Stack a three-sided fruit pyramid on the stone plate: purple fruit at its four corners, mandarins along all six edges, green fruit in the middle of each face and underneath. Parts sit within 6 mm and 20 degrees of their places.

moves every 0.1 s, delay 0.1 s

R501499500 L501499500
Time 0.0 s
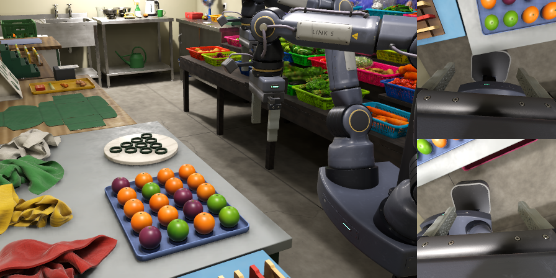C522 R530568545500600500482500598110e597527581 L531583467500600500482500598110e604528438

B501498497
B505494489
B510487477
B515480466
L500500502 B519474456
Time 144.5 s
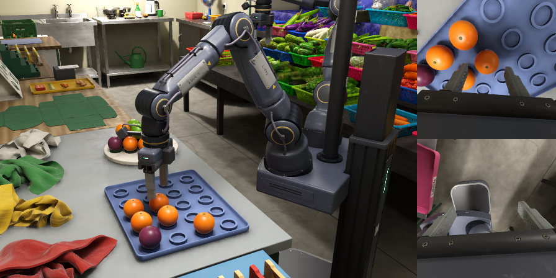C522 R553568681500600500558500581110e625527657 L467631483500600500531500595064e515535531

L501524500e486509502
L501524499500500501495e485510501
L501518500
L502510500
hold
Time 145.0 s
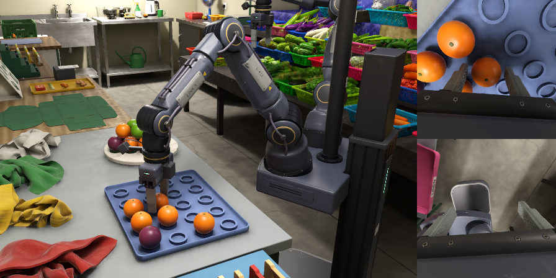C522 R553568681500600500558500581110e625527657 L467642483500600500531500595064e509539531

L501500500500500500495
L501499500
L501499500500500500495
hold
L501499500500500500495
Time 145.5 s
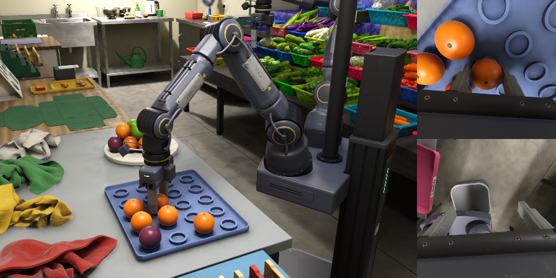C522 R553568681500600500558500581110e625527657 L467642483500600500531500595051e509539531

hold
hold
L502496500500500500496
L502493500
L501488502
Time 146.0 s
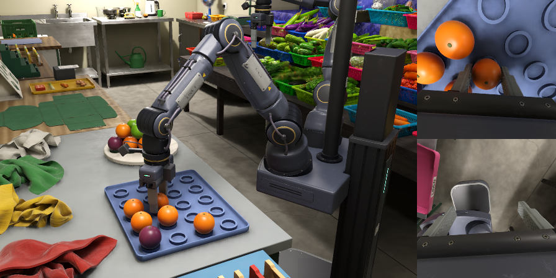C522 R553568681500600500558500581110e625527657 L467641483500600500531500595048e510539532

L499482506500501500500
L497475518500505500500
L494472531500509500500
L492476543500513500500
L490483550501515500500
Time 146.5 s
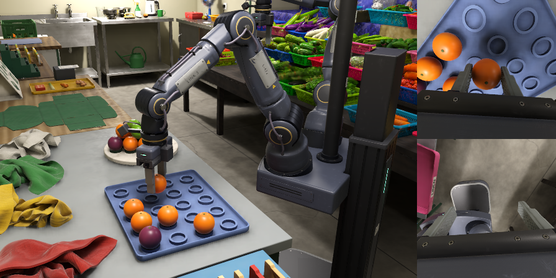C522 R553568681500600500558500581110e625527657 L464630495500600500543500590048e520532534

L489487553501516500500
L489488553500516500500
L489488553500516500500
L489488553501517500500
L489487555501517500500
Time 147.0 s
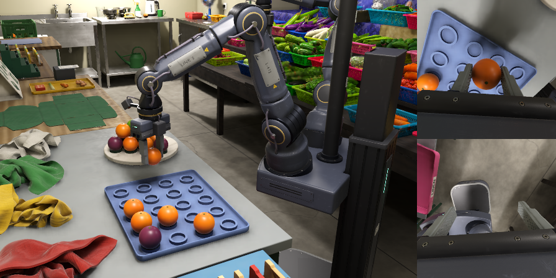C522 R553568681500600500558500581110e625527657 L457623524500600500568500573048e526529537

L489487554500516500500e499499516
L489487553500516501500
L489488553500517500500
L489488553501517500500
L488488555501517500500
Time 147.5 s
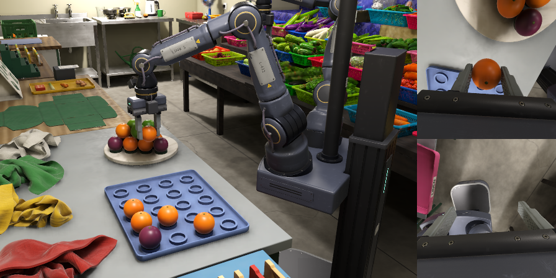C522 R553568681500600500558500581110e626527657 L451617553500600500587500549048e523529546

L489488553500516500500
L489488553500516500500
L489488554501516501500
L488489554501517501500
L488493554500517500500
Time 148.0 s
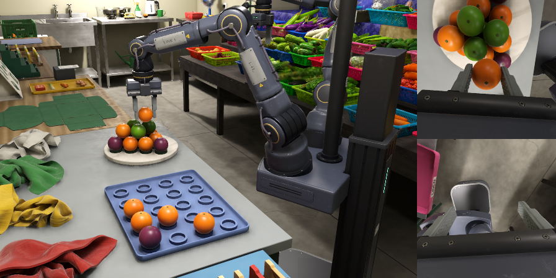C522 R553568681500600500558500581110e626527657 L444611582500600500598500520048e517533559

L489499551500516500500e484517533
L491510542500514500500
L494518531501512500500
L497519517501508501500
L499514505500505501500
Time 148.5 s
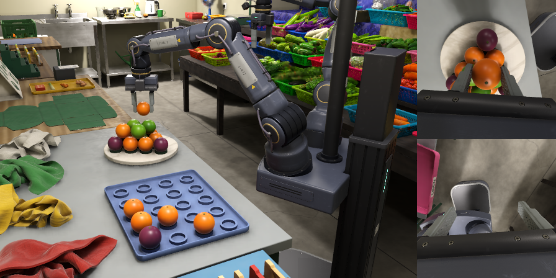C522 R553568681500600500558500581110e626527657 L440617602500600500600500496048e510541571

L501507501
L501502499
hold
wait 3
L500499499
hold
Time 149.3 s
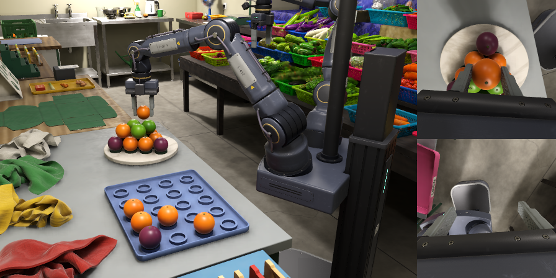C522 R553568681500600500558500581110e626527657 L440619603500600500600500494048e510541572

hold
L501499499
hold
L501500499
L501506499
L501512500
L501517500
L501518500
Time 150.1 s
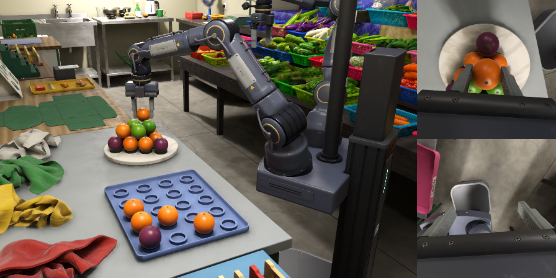C522 R553568681500600500558500581110e626527657 L440623603500600500600500494048e509542572

L501514499
L500507499501500500516
L501503499
L501500499500500500500
hold
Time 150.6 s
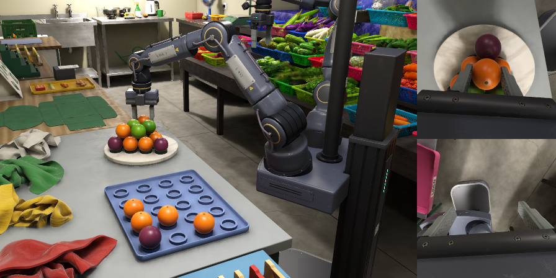C522 R553568681500600500558500581110e626527657 L440628602500600501600500494048e508543572

hold
hold
hold
hold
hold
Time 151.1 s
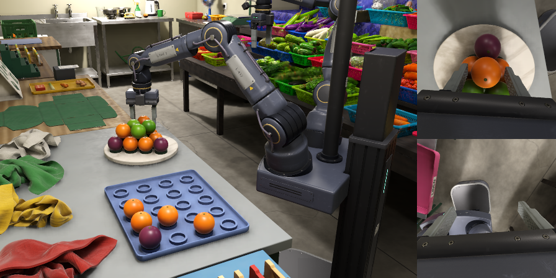C522 R553568681500600500558500581110e626527657 L440628602500600500600500494064e508543573

hold
L501497500
L501495500
L501489499
L501483497500499500500
L503472491500496500500
